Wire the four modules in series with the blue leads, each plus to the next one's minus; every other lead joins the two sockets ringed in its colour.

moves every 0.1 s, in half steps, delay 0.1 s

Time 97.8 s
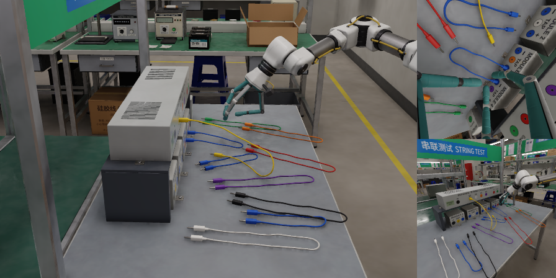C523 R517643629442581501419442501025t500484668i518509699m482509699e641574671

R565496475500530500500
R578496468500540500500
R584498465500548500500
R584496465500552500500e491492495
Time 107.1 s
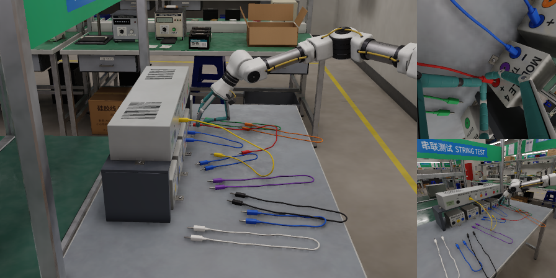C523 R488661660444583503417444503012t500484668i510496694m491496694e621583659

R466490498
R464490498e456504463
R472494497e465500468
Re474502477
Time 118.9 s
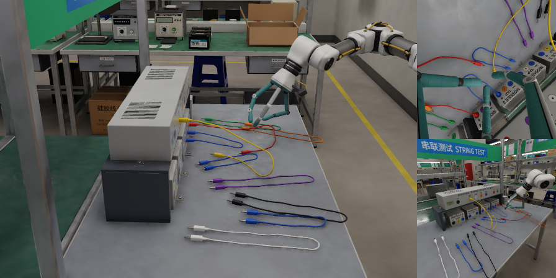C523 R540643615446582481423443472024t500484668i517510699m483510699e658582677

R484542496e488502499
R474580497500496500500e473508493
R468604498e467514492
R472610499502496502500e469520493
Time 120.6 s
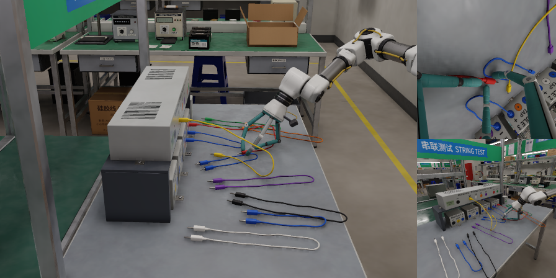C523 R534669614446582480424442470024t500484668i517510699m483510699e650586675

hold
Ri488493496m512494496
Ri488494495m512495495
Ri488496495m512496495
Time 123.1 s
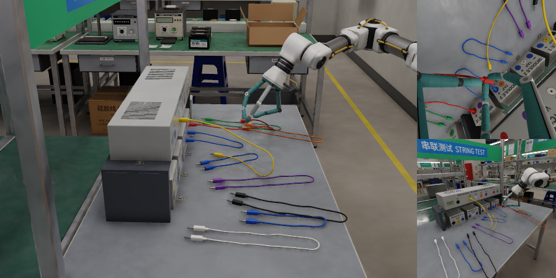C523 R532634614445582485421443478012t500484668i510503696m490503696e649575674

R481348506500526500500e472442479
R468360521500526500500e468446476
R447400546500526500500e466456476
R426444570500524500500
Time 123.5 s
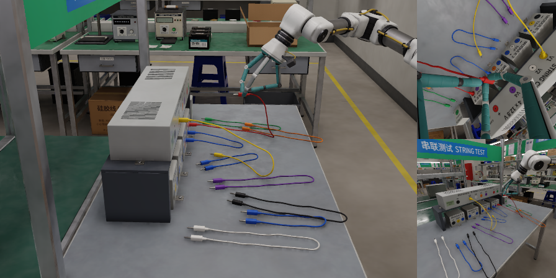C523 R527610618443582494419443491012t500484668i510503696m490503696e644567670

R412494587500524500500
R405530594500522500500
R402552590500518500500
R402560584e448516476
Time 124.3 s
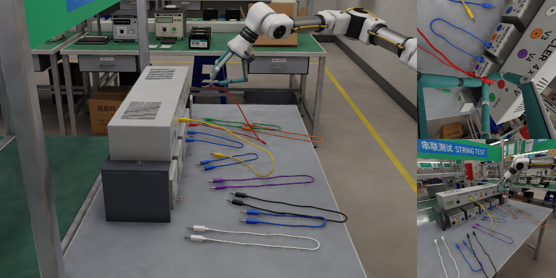C523 R500619641444583502418443503012t500484668i510503696m490503696e630567663

R477514510
R490506503
hold
hold
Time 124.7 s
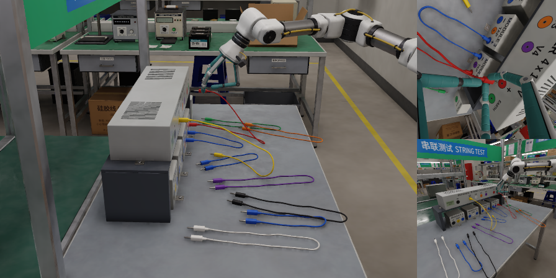C523 R496622643443582502418443504012t500484668i510503696m490502696e628568662

hold
R490496499
R480496500500498500500
R474496499
R474498499500496498500
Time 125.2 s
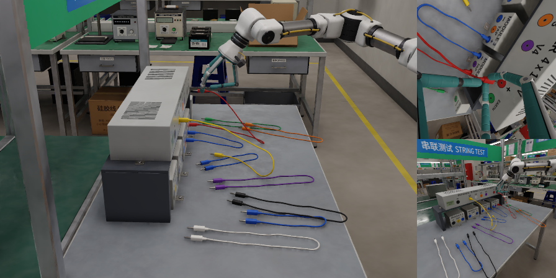C523 R493622643443582502418443503012t500484668i510503696m490502696e625568660

R478498500500498498500
R482496500
R482496498
R484496498
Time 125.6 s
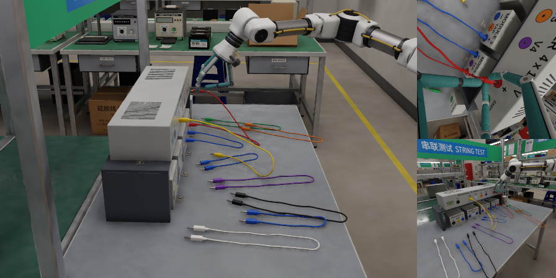C523 R490622643444583501417444502012t500484668i510503696m490502696e622568658

hold
hold
hold
hold
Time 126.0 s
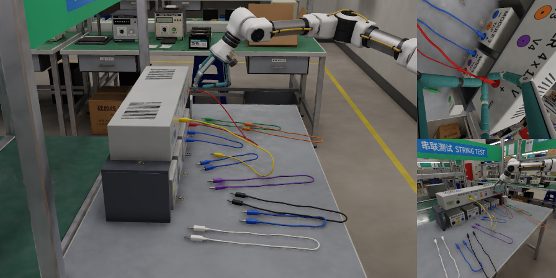C523 R488622644444583501417444502011t500484668i511501696m491501696e621568656

Ri482494494m517495494
Ri474490488m526491488
Ri474491488
Ri475495488m526495488
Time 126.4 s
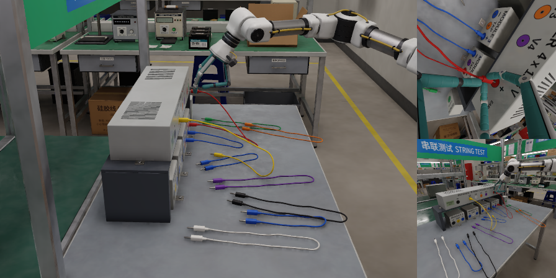C523 R488622643444583501417444502011t500484668i510497695m491496695e621568656

Ri475497489m525498489
hold
Rm525498490
hold
hold
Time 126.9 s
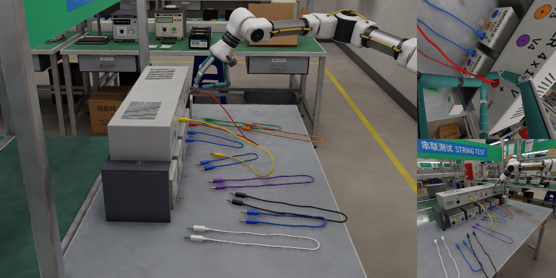C523 R488622644444583501417444502011t500484668i510497695m492496695e621568656

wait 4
R498494498
R492492499
R482492498
R474492499e471494473
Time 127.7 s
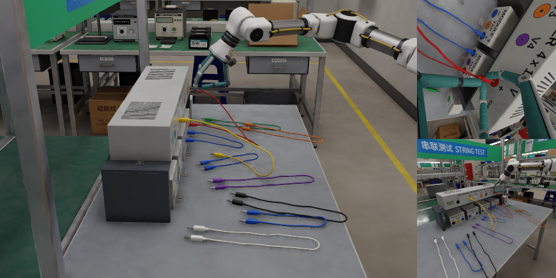C523 R487622644444583501417444502012t500484668i510496694m492495694e620568656

R466492498
R462492498
R472494497
hold
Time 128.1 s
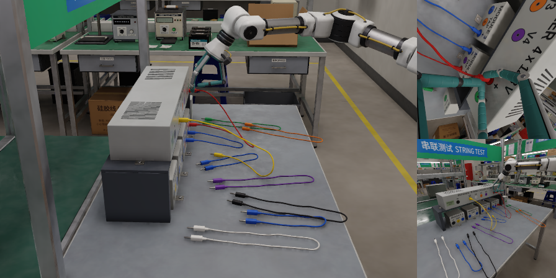C523 R483621644444583501417444502016t500484668i511490692m492489692e616567651

hold
R488498497
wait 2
R505500494
R515504494
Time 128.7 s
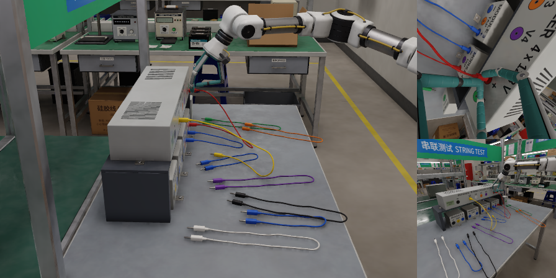C523 R483621644444583501417444502018t500484668i511489692m492488692e615567651

R517504494
hold
hold
R504498496
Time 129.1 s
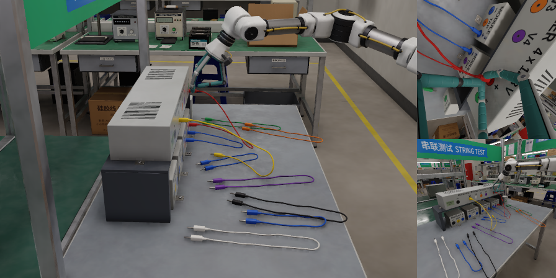C523 R484622644444583501417444502013t500484668i510494694m492493694e617567653

hold
hold
Ri509505500m490506502
Ri512507498m484509501
Ri511506497
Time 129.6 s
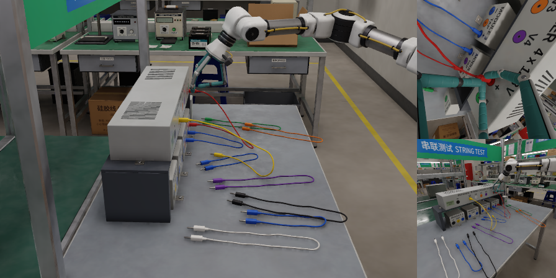C523 R485622644444583501417444502018t500484668i515498693m485498695e618567654

Ri511508501m486510502
Ri501507505m499507503
Ri495506505m505505503
Ri494504505m508502502
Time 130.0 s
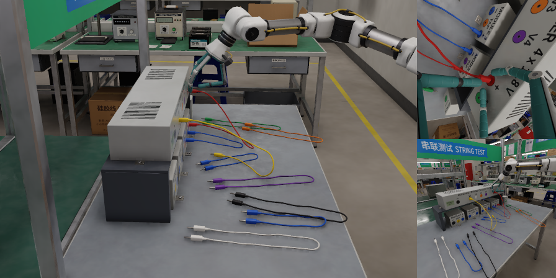C523 R484622644444583501417444502032t500484668i523507696m475508698e618567654

Ri496502503m508502502
Rm509503502
Rm509503501
Rm506504501
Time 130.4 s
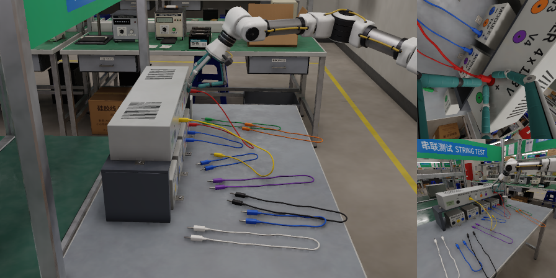C523 R485622644444583501417444502022t500484668i518509699m487508700e618567654

Rm500505500
Rm493506499
Rm487506498
R504498498m494500499
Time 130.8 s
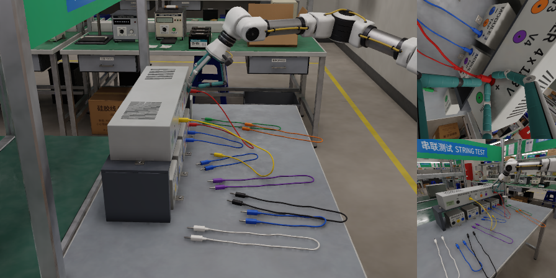C523 R485622644444583501417444502022t500484668i518509699m487509698e618567654

R518502498m491500501
R535506496500502502500m495500502
R545508495m499500502
R545506495500502502500m504500501
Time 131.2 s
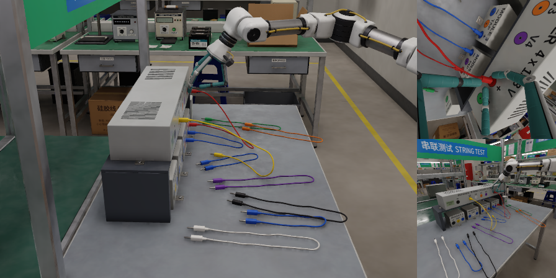C523 R488623643443582502418443503028t500484668i518509699m477510699e621568657

R533502496m505500500
R519500496m504500500
hold
Rm501500500
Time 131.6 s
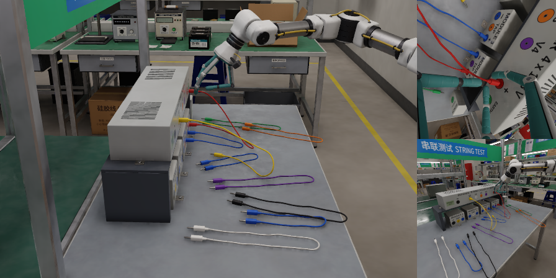C523 R492623643443582502418443503025t500484668i518509699m482510700e624569659

hold
hold
Ri488494496m512494496
hold
Ri488494496m512493496
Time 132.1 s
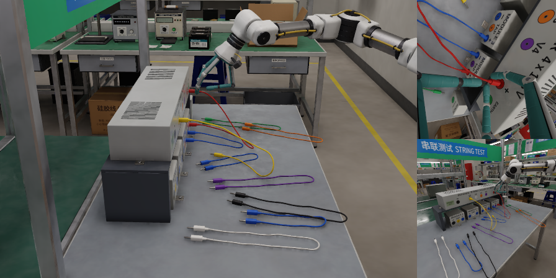C523 R492623643443582502418443503011t500484668i508505696m492505697e624568659

Ri489494495m511493495
Ri488494495m511494495
Ri489496495
Ri490497496m510497496
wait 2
R498494498
R490492499
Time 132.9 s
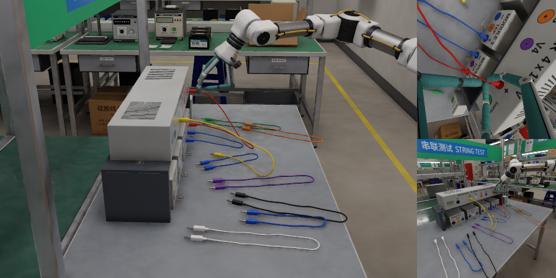C523 R492623643443582502418443503008t500484668i507502696m493503696e624568659

R482490498
R474488497
R470488499e471496475
R466488496e471496473
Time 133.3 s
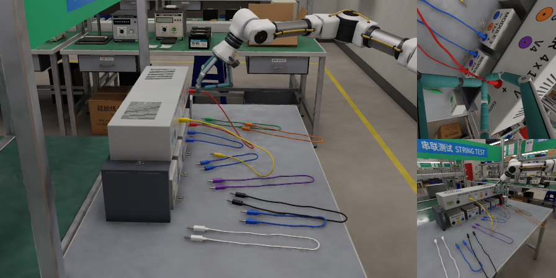C523 R489623644444582502418443503009t500484668i507496694m493496694e621568657

R464488496e467494470
R462488498i492509500m509509500
R466488496i496510502m505511502
Ri492508500m508508500
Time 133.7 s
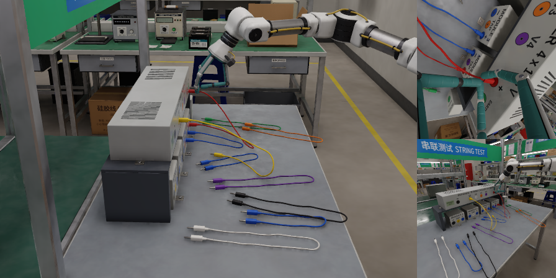C523 R486622644444583502417444503016t500484668i508488691m492490693e618567653

Rm508509500
hold
hold
R488494497
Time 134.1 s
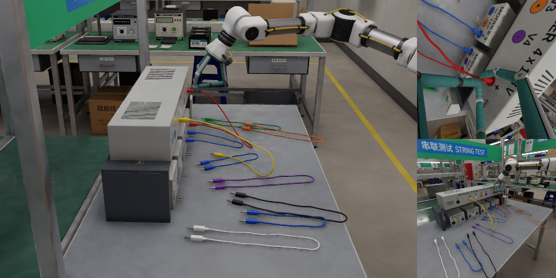C523 R485621644444583502417444503021t500484668i508484690m492486692e617567653

R490494497
R500498496
R513500495
R523502496
R529504495
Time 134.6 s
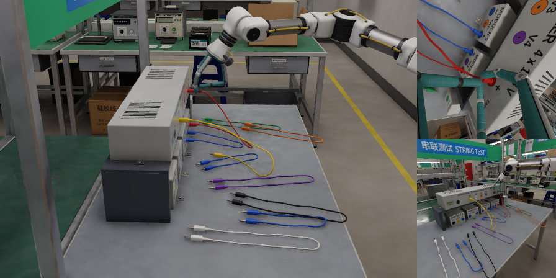C523 R487622643444583502418444503013t500484668i507491692m491493694e619567655

R525502497
R517500496500500502500i492502498m510502497
Ri492497497m511497496
Ri492495496
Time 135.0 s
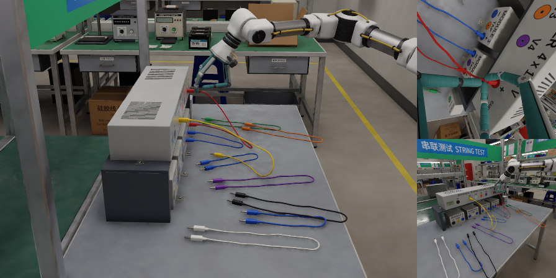C523 R488623643443582502418443503009t500484668i507497694m491499696e622568657

Ri492497497m510497496
Ri492500498m509499497
Ri507504501m495503499
Ri506503500
Ri506501499m495502499
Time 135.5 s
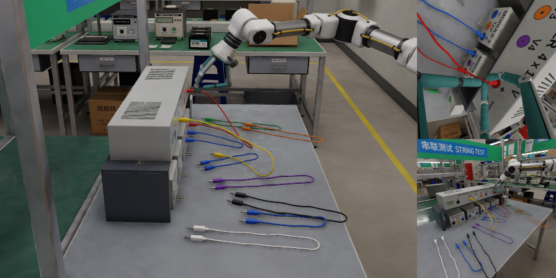C523 R489623643443582502418443503014t500484668i512500694m487501695e622568658

Ri508506502m492506501
Ri506508503m494507503
Ri502507503m498506503
Ri500504502m502503502
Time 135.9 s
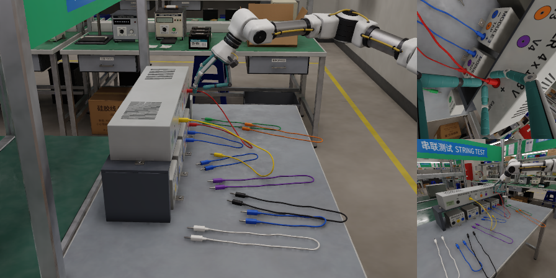C523 R489623643443582502418443503024t500484668i517508697m482508698e622568658

Ri500502502m501502502
Ri500501502
Rm500501501
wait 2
R515478496
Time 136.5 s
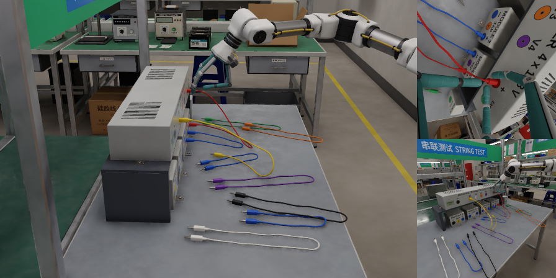C523 R489623643443582502418443503024t500484668i517509699m483510699e622568658

R528460487
R545442459i500501500
R556438426500498500500
R556450394502494500500e518474504
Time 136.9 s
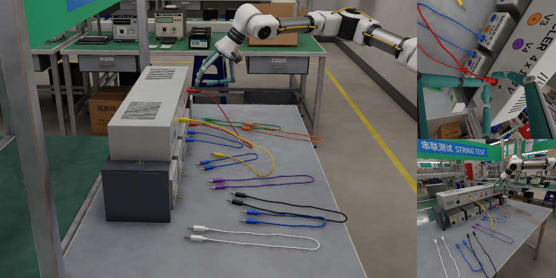C523 R495615637443582502418443503024t500484668i517510699m483510699e625566659

R552468373502492500500e504478496
R545482362500490500500e495478489
R542494358500490500500e489484487
R538496355500488500500e480484480
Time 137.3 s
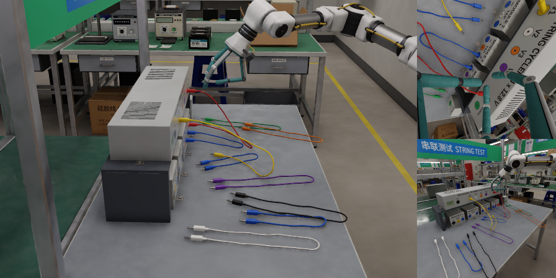C523 R501612619442582500418442499024t500484668i517510699m483510699e626562659

R538496353500486500500e478484477
R538496353500486500500
R538498353500486500500
R538498355500488500500
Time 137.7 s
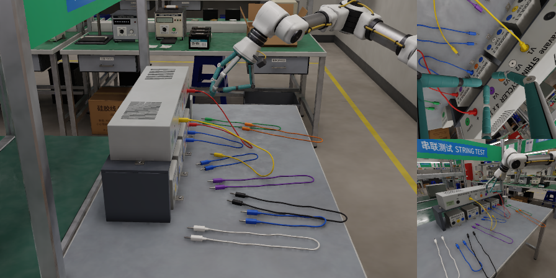C523 R507612594442582496419442493024t500484668i517510699m483510699e622559654

R540498354500488500500e462484460
R540498354500488500500e461478453
R538498357498490500500e459478449
R534496375e465480454
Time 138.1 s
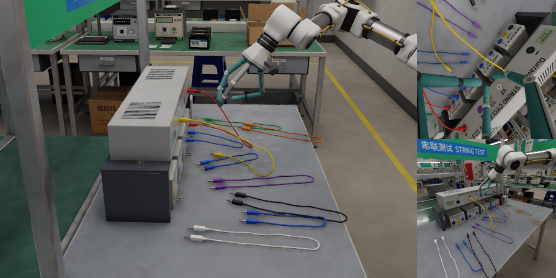C523 R513612572443582493419442488024t500484668i517510699m483510699e616556647

R527498400
R517498435500498500500
hold
R506498487
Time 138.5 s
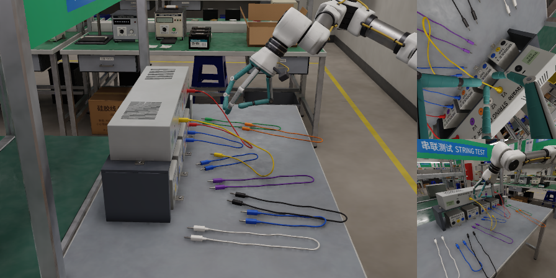C523 R516612562443582492419442488024t500484668i517510699m483510699e612553641

hold
hold
hold
R500518498
R496542500
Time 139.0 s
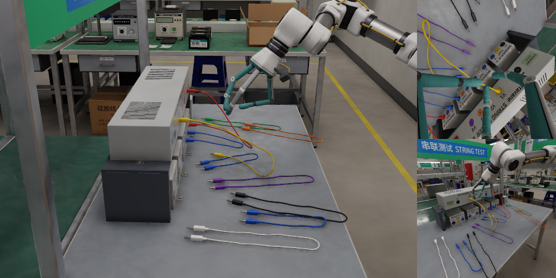C523 R516613561443582492419442487024t500484668i517510699m483510699e612554641

R492578499
R486604500500500498500e481552504
R484622500e478560502
R484630500e476566499
